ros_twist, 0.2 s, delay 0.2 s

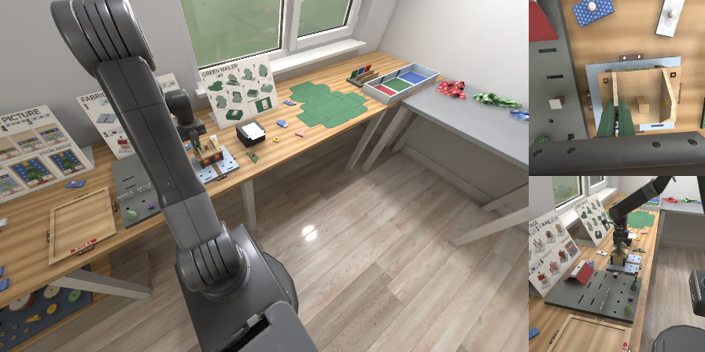R 565 -121 113, 0 0 -100, 0 -100 0, 4. Base. Camera -106 -41 706, 51 -33 -80, -54 -84 0

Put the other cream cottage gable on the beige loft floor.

twist: {linear: {x: 0.000, y: 0.001, z: 0.006}, angular: {x: 0.00, y: 0.00, z: 0.00}}
gripper: {position: 0.019}
cmd_vel: {linear: {x: 0.000, y: 0.000}, angular: {z: 0.00}}
